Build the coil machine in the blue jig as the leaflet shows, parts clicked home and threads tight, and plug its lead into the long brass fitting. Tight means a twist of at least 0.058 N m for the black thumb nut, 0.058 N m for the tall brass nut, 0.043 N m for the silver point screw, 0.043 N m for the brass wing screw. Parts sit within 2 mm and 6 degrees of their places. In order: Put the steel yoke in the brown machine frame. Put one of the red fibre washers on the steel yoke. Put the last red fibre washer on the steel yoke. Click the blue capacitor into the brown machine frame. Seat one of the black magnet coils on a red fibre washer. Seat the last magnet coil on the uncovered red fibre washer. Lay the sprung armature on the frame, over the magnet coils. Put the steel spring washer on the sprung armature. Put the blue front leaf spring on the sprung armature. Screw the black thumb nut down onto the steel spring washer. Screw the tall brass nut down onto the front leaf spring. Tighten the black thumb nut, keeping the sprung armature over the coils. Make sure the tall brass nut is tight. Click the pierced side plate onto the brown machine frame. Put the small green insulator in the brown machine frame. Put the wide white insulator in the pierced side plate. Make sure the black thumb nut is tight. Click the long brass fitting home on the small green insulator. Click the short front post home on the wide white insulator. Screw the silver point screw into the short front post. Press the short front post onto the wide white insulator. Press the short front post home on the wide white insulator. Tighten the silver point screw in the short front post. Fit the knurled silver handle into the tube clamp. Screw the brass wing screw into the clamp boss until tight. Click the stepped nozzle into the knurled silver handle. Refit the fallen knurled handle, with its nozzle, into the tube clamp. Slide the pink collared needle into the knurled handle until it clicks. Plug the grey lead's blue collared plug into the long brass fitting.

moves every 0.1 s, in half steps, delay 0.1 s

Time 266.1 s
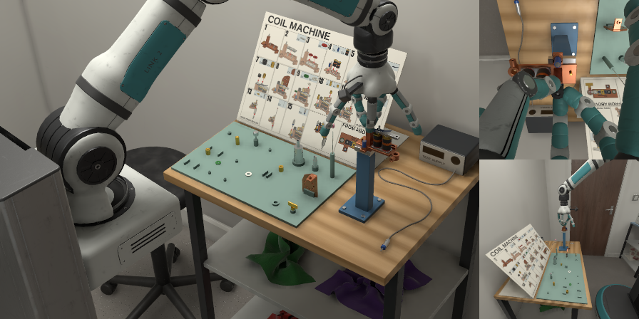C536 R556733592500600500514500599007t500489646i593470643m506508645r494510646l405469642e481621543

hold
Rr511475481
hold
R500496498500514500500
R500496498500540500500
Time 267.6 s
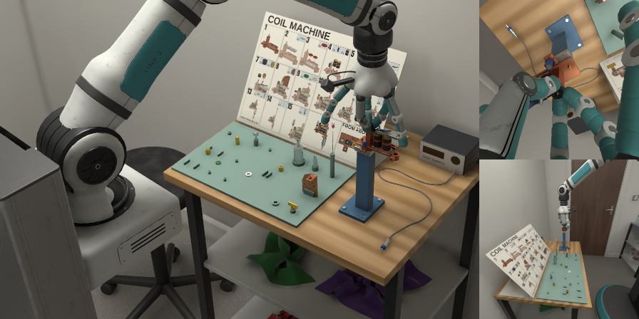C536 R556733592500600500562500579006t500489646i589471645m506508645r494510646l411471645e481621543

R502496494500562500500
R502496494500556500500
R502494494500530500500t501529478m486482484r509473481
hold
Rt501529477m486482484r507472480
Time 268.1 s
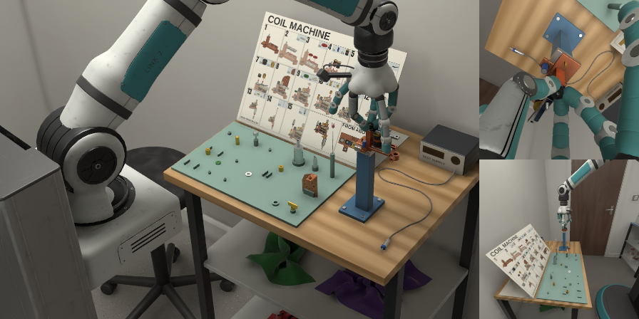C536 R556733592500600500587500550006t500489646i589471645m506508645r495511647l411471645e481621543

hold
Rt500516490m493490493r506486491
Rt500500501m500499500r501500500
Rt500499500m500501500r500501500
Rm500500499r499500500
R500498496t500500499m499500499r499500500
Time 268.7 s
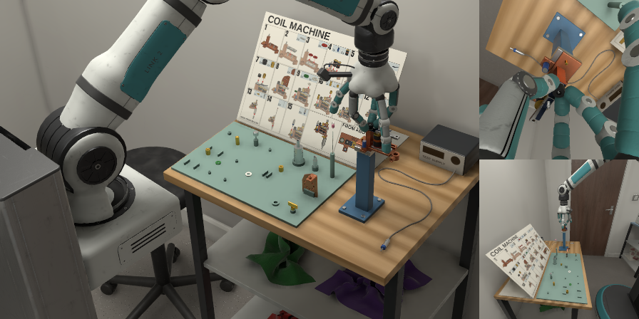C536 R556733592500600500587500549011t500486648i589471645m509510647r495513647l411471645e481621543

Rt500500499m499500499r498500500
Rt500497499m500503499r496503499
Rt500497499
hold
Ri504499498m501501500l496499498
R498498498500480500500i513496492r499500500l487496493
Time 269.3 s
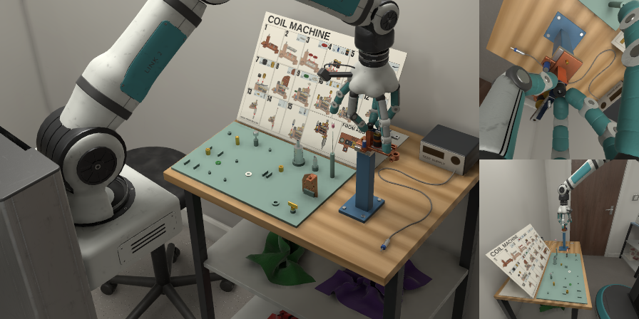C536 R556733592500600500587500550018t500483646i589471645m509513645r491516646l411471645e481621543

R498498498500446500500i515495491m501501501r499499500l484495491
R498498498502422500500i515495490l485495490
R500498498502414500500i512496491l490497492
R500498498500414500500i509497493
R500498498500412498500l496499497
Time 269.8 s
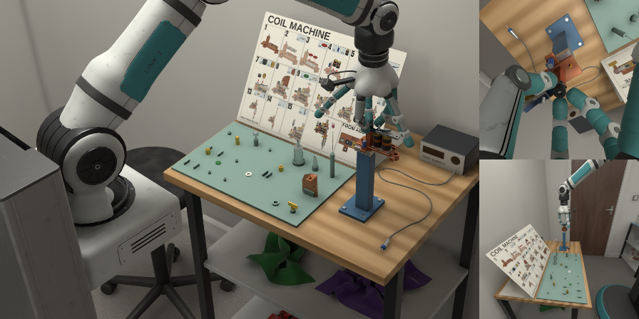C536 R556733592500600500553500585019t500483646i607465634m510514646r490515646l394466636e481621543

R498498498500412500500
R498498498500414500500i501500499
R498498498500434500500r499499500l496499497
R498498498500466500500l496499496
Rl496498496
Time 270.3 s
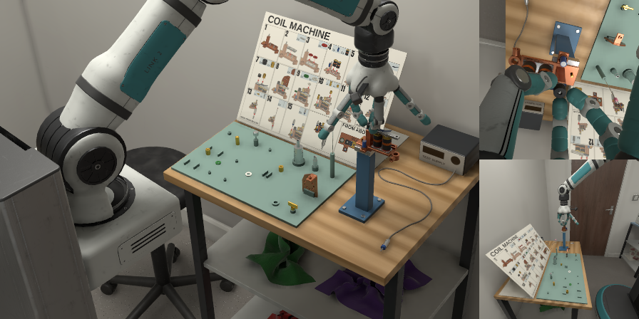C536 R556733592500600500477500597019t500483646i612464630m510514646r490514646l391465633e481621543

R500498498
Rl498499498
Rt500503500m498498500r502498500
Rt500504500m498496500r503497500
Rt500504500m497496500
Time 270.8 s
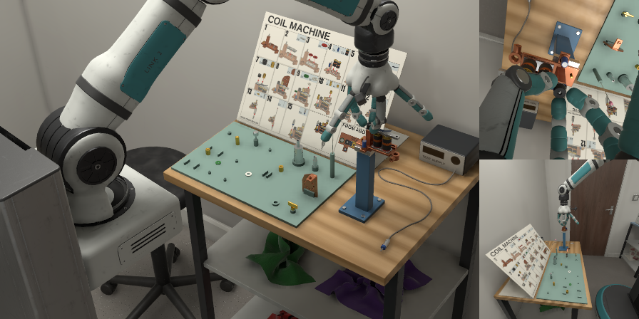C536 R556733592500600500476500597015t500485646i612463629m509512647r491513646l387463629e481621543

Rt500505500m497496500r503497500
Rt500505500m500500499r503496500
Rt500499500r501498500
Rt500510493i498501502m493490493r505492494l502501502
Rt500520485i494502505m487482487r511485487l506502505
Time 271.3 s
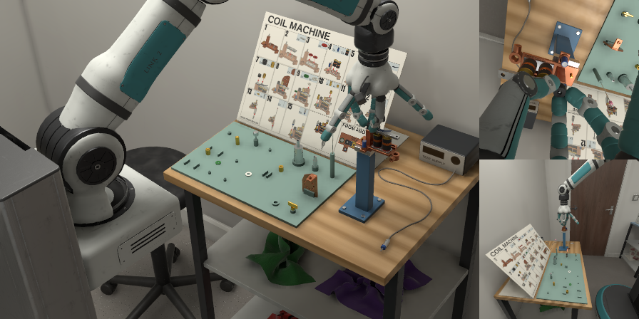C536 R556733592500600500476500597011t500487647i612463629m509512646r492511647l387463629e481621543

hold
Rt500519487i494502505m488485489l506502505
R500496498500514500500i494502505l506502505
R500498498500540500500i494502505l506502505
R500498498500544500500i494502504r511487489l506502504
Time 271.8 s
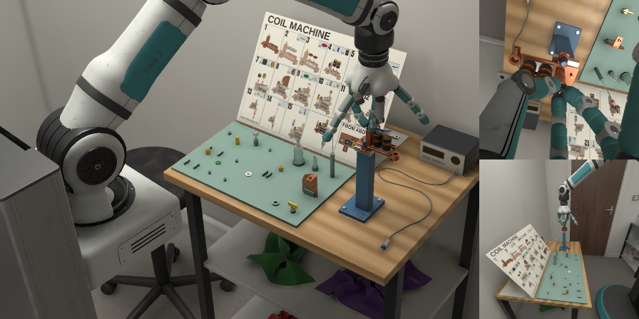C536 R556733592500600500489500599007t500489645i603467637m508509646r493509645l396466637e481621543

R500498498500526498500t500520486i494502504m487484487r512486488l506502504
Rt500523484i493502504m485482485r513484486l507502504
Rt500519488i493502504m487486489r510487490l507502504
Ri494502503l507502504
R500496498500514500500i495502503m487486488r511487489l506502503
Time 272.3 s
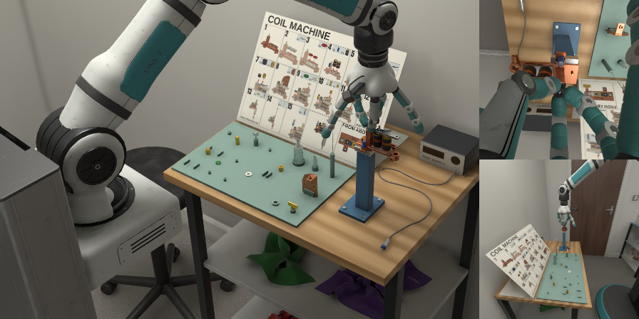C536 R556733592500600500501500600007t500489645i594470643m508510646r493509645l406469643e481621543

R500498498500540500500t500521485i496501502m485483486r512485487l505502502
R500498498502544500500t500520486i496501502m486484487r512486488l504501502
R500498498502524500500
Rt500523483m485483485r513484486
Rt500525481m483481483r514482484
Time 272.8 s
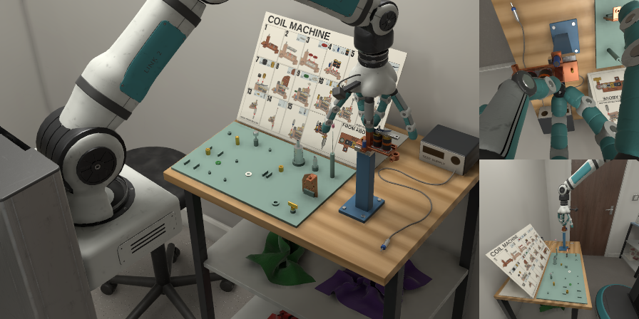C536 R556733592500600500524500597007t500489646i589471645m508509646r493509645l411471645e481621543

R500498498500500500500t500526480m482480482r515481483
R500498498500514500500
R500498498500540500500
R500496498500544500500
R500496498500526500500
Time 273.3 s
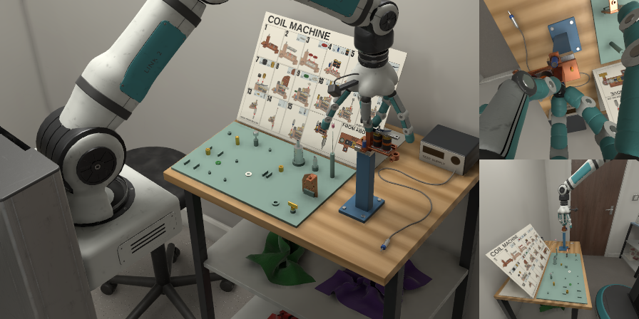C536 R556733592500600500541500591007t500489645i589471645m508509646r493509645l412471646e481621543

hold
hold
R500498498500516500500
R500498498500532500500
R500498498500524500500
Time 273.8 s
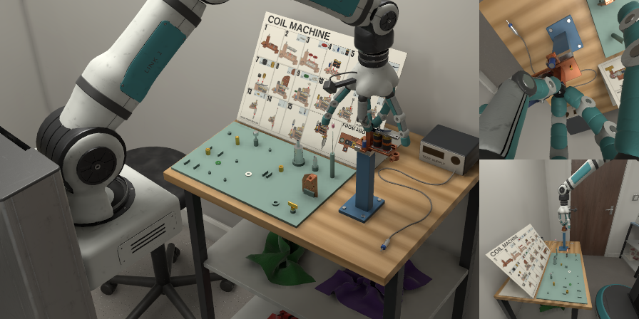C536 R556733592500600500557500582007t500489645i589471645m507509646r493509645l412471646e481621543

hold
R500498498500502500500r516482483l499500500
hold
hold
R500496498500518498500
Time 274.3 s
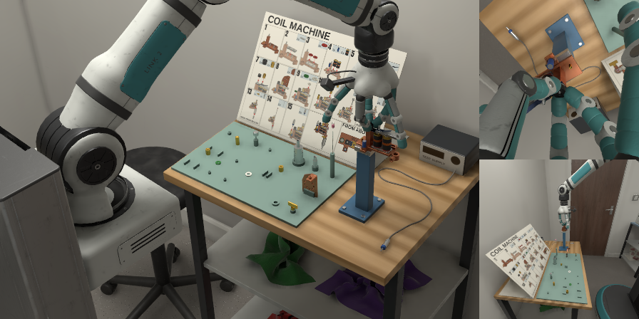C536 R556733592500600500561500580007t500489645i589471645m507509646r493509645l411471645e481621543

R500496498500532498500
R500498498500524500500
hold
hold
R500496498500518500500
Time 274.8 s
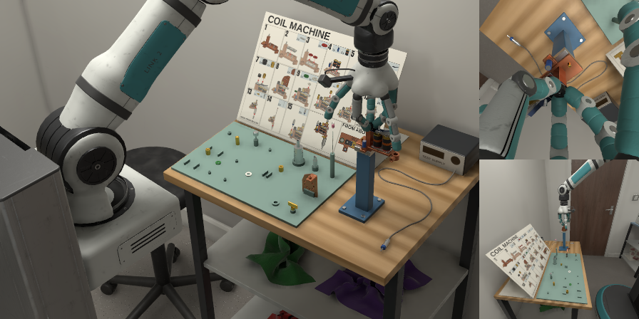C536 R556733592500600500572500569007t500489645i589471645m507509646r493509645l411471646e481621543

R500496498500532500500
R500498498500524500500
hold
hold
R500498498500518500500
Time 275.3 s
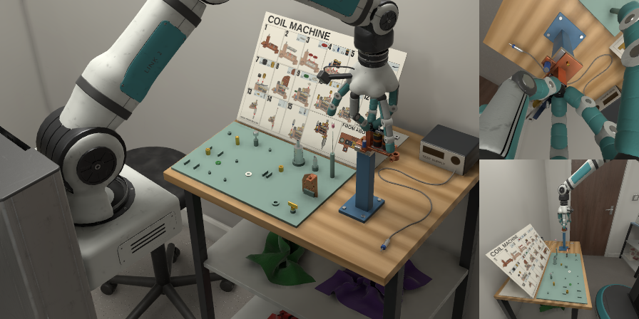C536 R556733592500600500582500557007t500489645i589471645m507509646r493509645l411471646e481621543

R500498498500532500500
R500496498500526498500
hold
Rt501526480m481481481r515481483l499500499
hold
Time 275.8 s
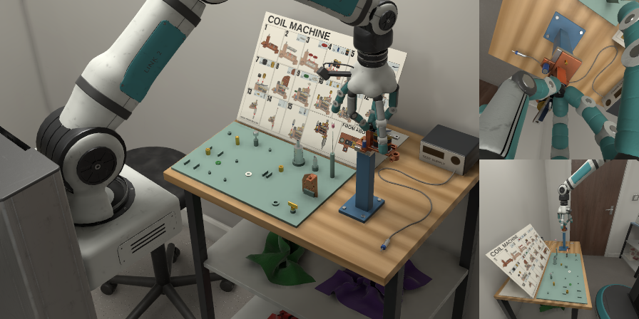C536 R556733592500600500590500543007t500489645i589471645m508509646r494510645l411471646e481621543

Rt501520486m485485487r512485488
Rt500507496m495495496r504495496l500500501
Rt500499500m501500500r500501500
Rl501500501
R500498498m500501500r500501500
Rt500500499m500501499r499501499
Rt500499499m501502500r498502500
Rt500499499m501502500r498502500
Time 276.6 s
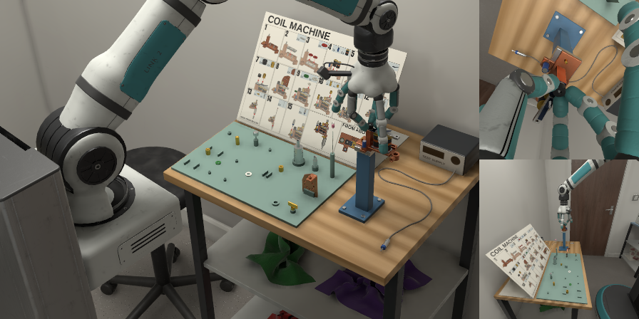C536 R556733592501600500590500543013t500485646i589471645m510511646r493513645l411471646e481621543

Rt500499499
hold
R498498498500494500500
R498498498500462502500
R500498496500428502500i502500499l499500499
R500498496502412500500t500499501i512496493m500501500l490497494
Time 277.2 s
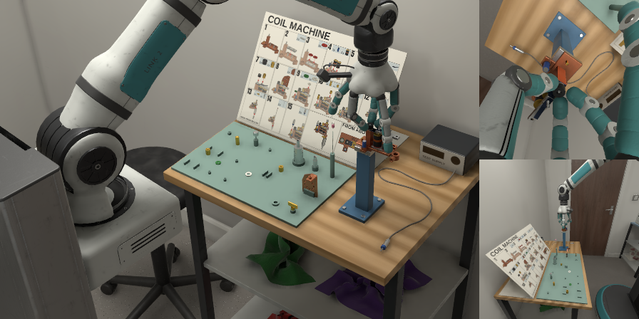C536 R556733592500600499575501566016t500485645i589471645m510513647r492514645l411471646e481621543

R500498498502408500500t500498501i518494489r499500501l488496493
R498498498500408500500t500498501i518494488r498500501l484495489
R498500498500408500500t500499501i512496491m500501500l486495489
R498498498500408500500i507498494l489496491
R500498498500414500500i505499496l493498494
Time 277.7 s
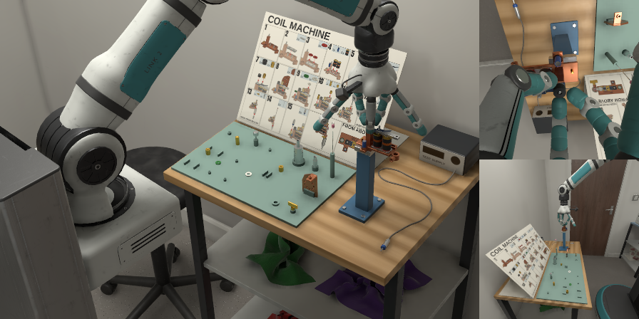C536 R556733592500600500508500600018t500483646i609465633m510514647r490514646l393465634e481621543

R500498498500446500500i503499497
hold
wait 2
Rt500499500
R498498500l499500499
hold
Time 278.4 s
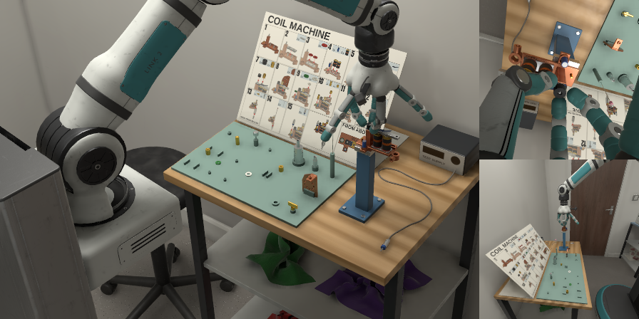C536 R556733592500600500476500597018t500483647i612463629m510514647r490514646l388464630e481621543

hold
hold
Rt500504500m498497500r502498500
Rt500505500m497496500r503497500
Rt500505500m497496500r503496500
Rt500506500m497496500r503496500
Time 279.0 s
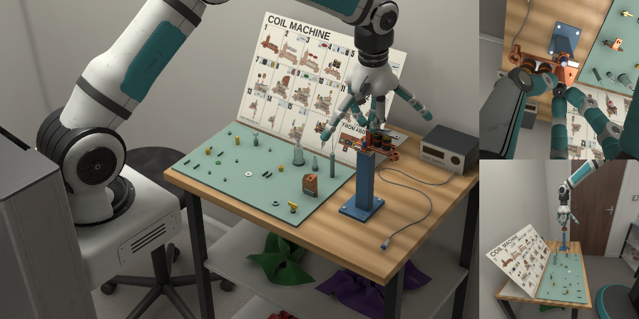C536 R556733592500600500477500597013t500485647i612463629m509512647r492512647l387464629e481621543

Rt500501500m499499500r500499500
Rt500512493i498501502m494491494r506492494l503500502
Rt500522484i495502504m488483486r512484486l505501504
Rt500530476i494502505m484478480r516478480l506502505
R500498498502512498500t500529477i494502505m485479481r515479481l506502505
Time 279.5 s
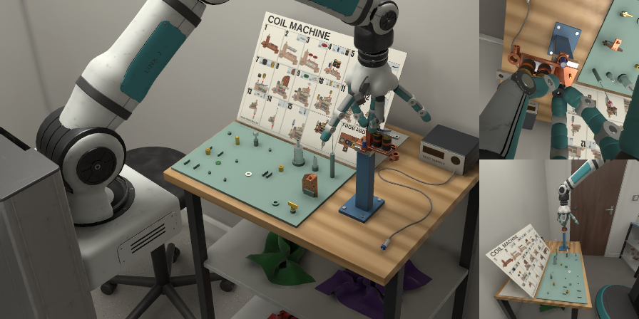C536 R556733592499600500477500597008t500487647i610465632m507509646r493510646l390464631e481621543

R502498498502536498500t500527479i494502505m486480483r515479482l506502505
R502496498500540500500i494502505m485481483r511478483l506502505
R500496498500522500500i494502504r510477483l506502504
R500496498i494502504r508477483l506502504
Ri493502504m483483483l507502504
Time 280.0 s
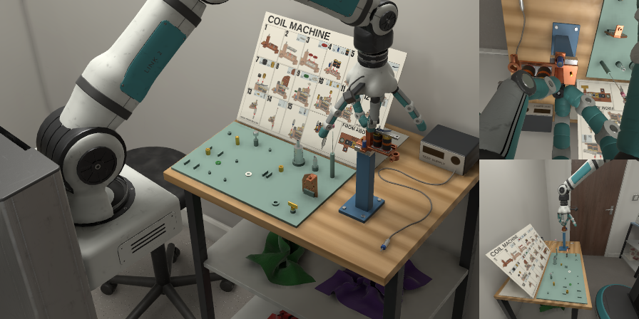C536 R556733592500600500498500600006t500489645i600468639m508507645r497511645l400468639e481621543

Rt500521485i493502504m485486487r506480487l507502504
R500496498500514500500t500522484i493502504m485485486r506479486l507502504
R500496498500538500500t500525481i494502503m484483484r508477484l506502503
R502496498500542500500t501526480i495502503m484482483r509477483l505502503
R502496498500524500500t501526480
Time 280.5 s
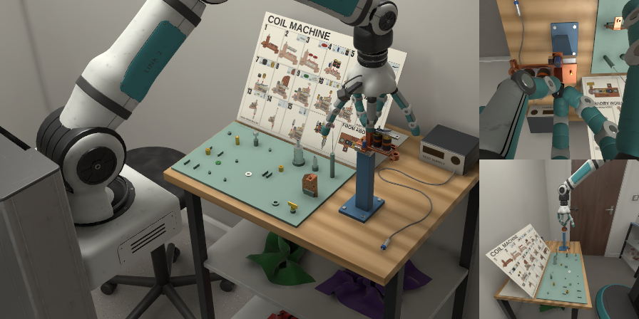C536 R556733592500600500518500598006t500489645i591471644m507508645r495511645l409470644e481621543

Rt501526480r509476483
Rt501526480
hold
R502496498500514498500
R502496498500538498500
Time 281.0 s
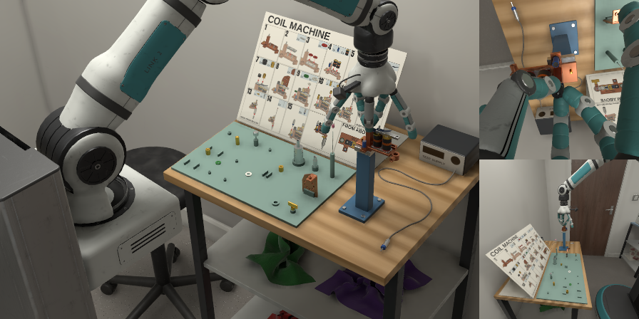C536 R556733592500600500525500597006t500489645i589471645m507508645r495511645l411471645e481621543

R500496498502540500500
R502496496502522500500t501526480m483483483r508475482
R502496496
hold
hold
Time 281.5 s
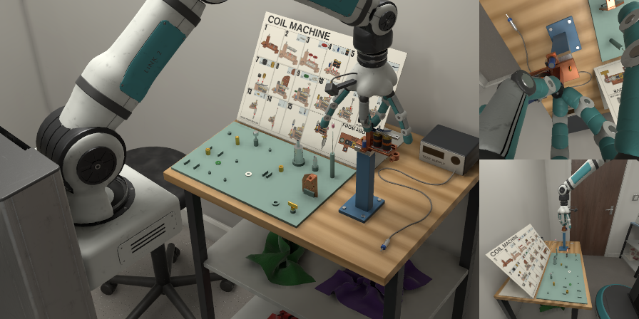C536 R556733592500600500542500591006t500489645i589471645m505509645r494510645l411471645e481621543

R502496496500500500500t501526480m486482484
hold
R502496496500506500500
R502496496500528500500
R502496496500544500500
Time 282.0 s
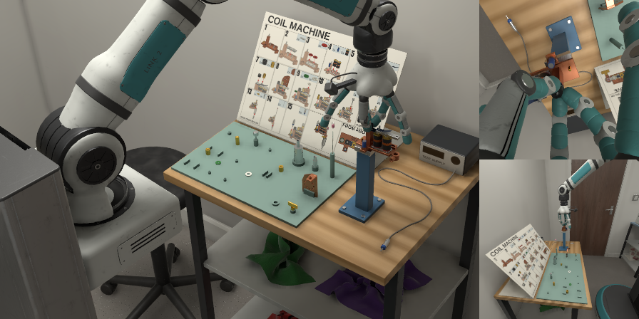C536 R556733592500600500550500587006t500489645i589471645m506508645r494510646l411471645e481621543

R502496496500532500500
hold
hold
R502496496500504500500
R502496496500526500500
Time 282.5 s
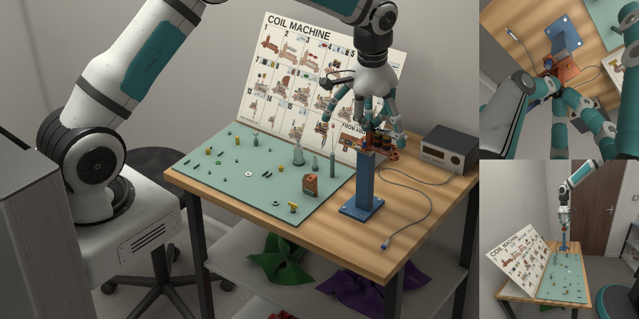C536 R556733592500600500562500578006t500489645i589471645m506508645r494510646l411471645e481621543

R502496496500544500500
R502496494500534498500
hold
R500496494500502500500
hold
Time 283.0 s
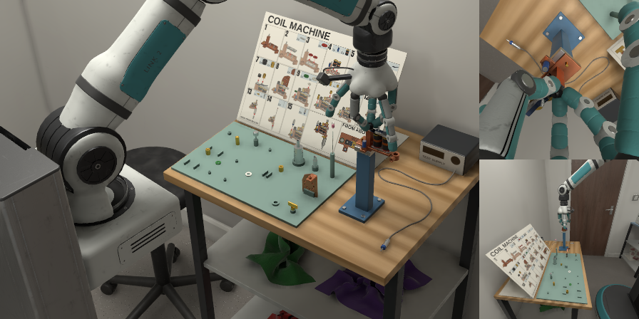C536 R556733592500600500578500563006t500489645i589471645m506508645r494510646l411471645e481621543

R500496494500498500500r509475481
R500496494500486500500
R500496494500474500500
R502496494500480500500
hold
R502496494m489481485r511475481
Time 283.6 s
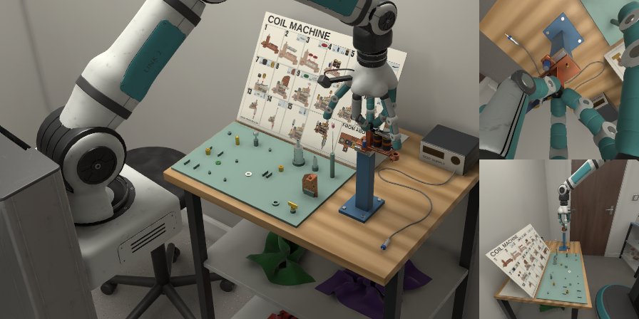C536 R556733592500600500569500572007t500489645i589471645m504509645r492509646l411471645e481621543

hold
hold
hold
hold
hold
Rr512475480
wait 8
Rt499526480m487483485r513476479
hold
hold
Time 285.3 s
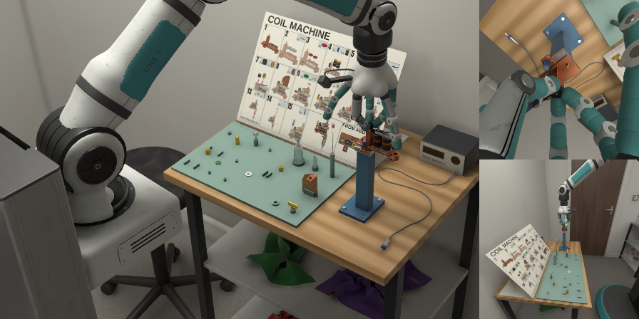C536 R556733592500600500569500572006t500488645i589471645m505508645r492509646l411471645e481621543

hold
hold
Rt499526480m489482486
hold
hold
hold
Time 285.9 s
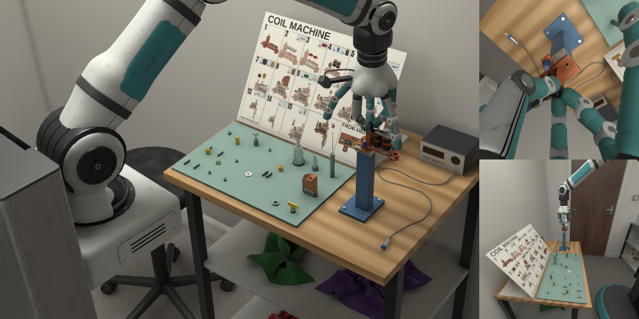C536 R556733592500600500569500572006t500488645i589471645m505509645r493510645l411471645e481621543

hold
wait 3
Rt499518488m493488491r509483488
Rt500504498m498497499r502496498
Rt500499500m500501500r499500500
Rr499500500
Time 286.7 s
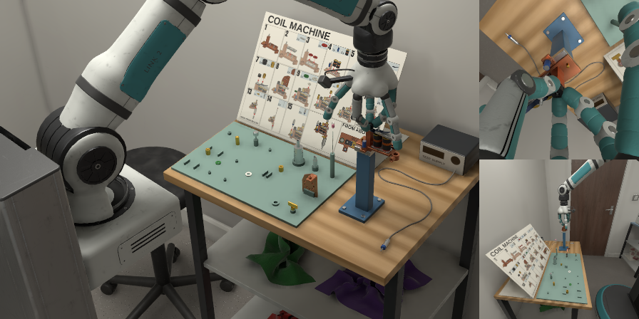C536 R556733592500600500569500572008t500487646i589471645m506509646r493510646l411471645e481621543

Rt500500499m500500499r499500499
Rt500500499m500500499r499500499
Rt500499499m500501499r498501499
hold
Rm499501499
hold
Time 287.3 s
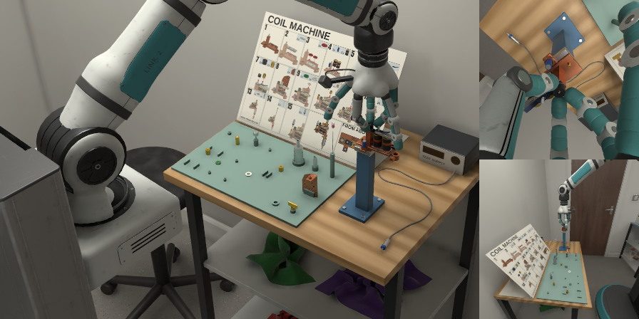C536 R556733592500600500569500572014t500485645i589471645m508512646r491512645l411471645e481621543

hold
Rr501500500
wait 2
R498496498500498500500
R498496498500470500500
R500496498500430500500
R500498498500406500500
R500498498500400500500
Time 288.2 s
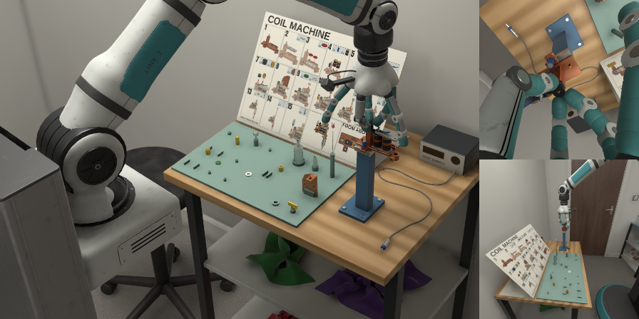C536 R556733592500600500550500587014t500485645i589471645m507512645r491513645l411471645e481621543

R498498498500400500500m500499500
R498498498500402500500i502499499m501500500l498499499
R498498498500430500500t500499501i508497496m502501501r499500501l492497496
R500498498500468500500
hold
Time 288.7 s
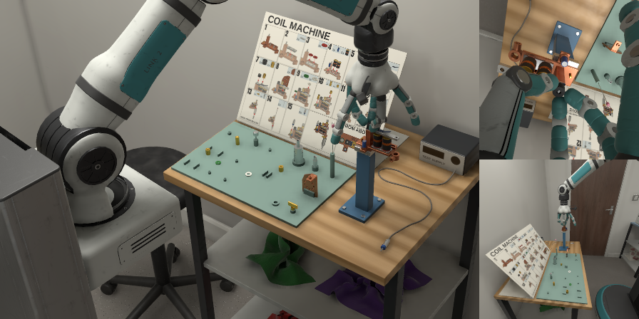C536 R556733592500600500466500594015t500484646i593470643m508513646r491513646l407470643e481621543

hold
R500498498500538500500
R498498498500574500500
R498498498500590500500i506498496r500501500l494498496
R498498498500590498500t500499500i510497493m501501500l490497492
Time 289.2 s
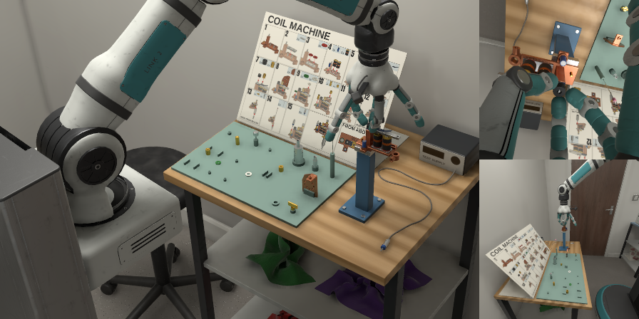C536 R556733592500600500491500600016t500484646i597469642m509513646r490513646l403468642e481621543

R500498498500590498500i510497492l489497492
R500498498500590500500i509497493l490497492
R500498498500590500500i507497494l493498494
R498498498500584500500i505498495l495498496
R498498498502554500500
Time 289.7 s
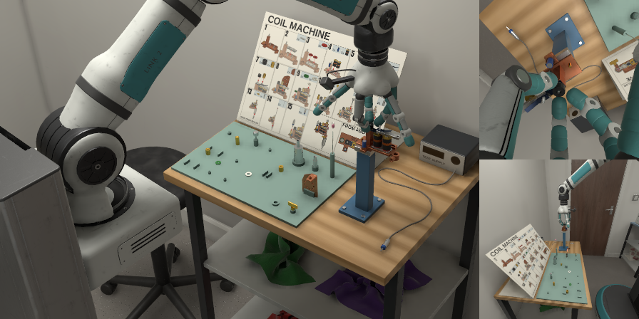C536 R556733592500600499573500568018t500483646i611464631m510514646r490514646l390464631e481621543

Ri502500498r499501501
Ri502499498
Ri502499498
R500498498500500500500i503499497
R500498498500504500500i504499496
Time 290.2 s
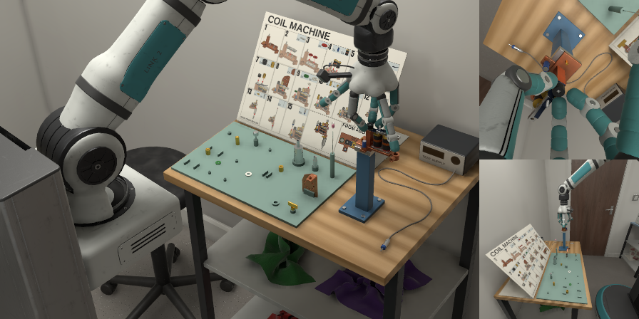C536 R556733592500600500583500555018t500483646i609464632m510514646r490514647l387463629e481621543

R498498498500508500500
R498498498500506500500
hold
hold
R500498496500506500500
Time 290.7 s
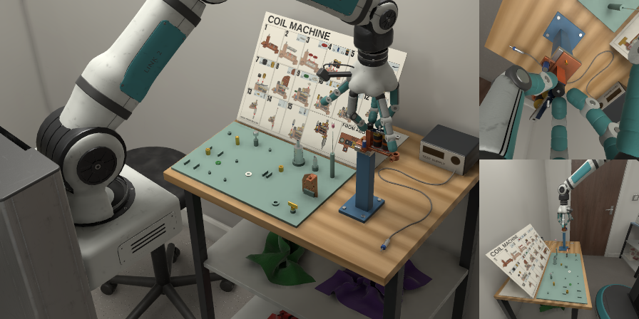C536 R556733592500600500585500552018t500483646i610464632m510514646r490514647l387463629e481621543

R500498496500510500500
hold
R498498498
hold
hold
R500498498500504500500r500499499
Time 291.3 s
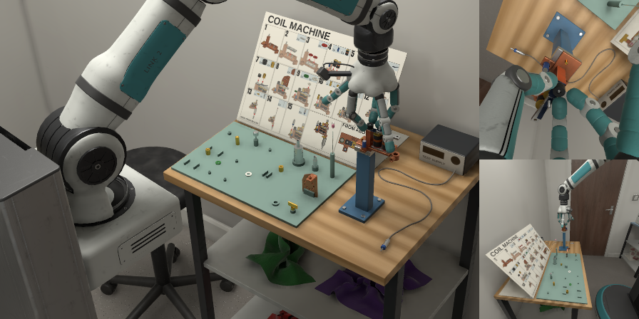C536 R556733592500600500588500548019t500483646i610464632m510514646r490515647l387463629e480621543

R500498498500508500500
hold
hold
R498498498500466500500
R498498498500430500500
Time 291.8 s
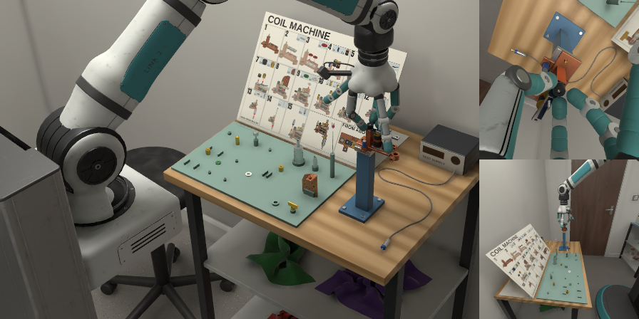C536 R556733592500600500585500553018t500483646i610464632m510514646r490514646l387463629e481621543

R498498498500414500500r500500501
R500498498500414500500
R500498498500414500500
R500498498500414500500
R498498498500414500500
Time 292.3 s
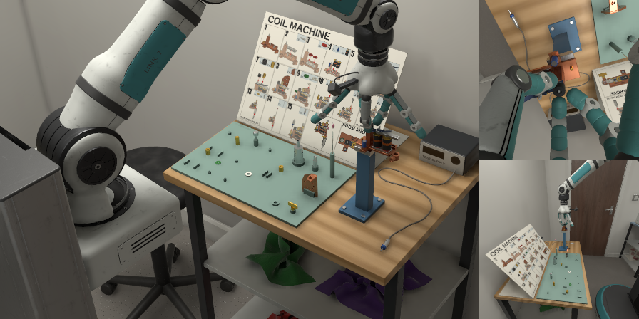C536 R556733592500600500529500596018t500483646i610464632m510514646r490514647l387463629e481621543

R498498498500420500500
R498498498500450500500
hold
hold
hold
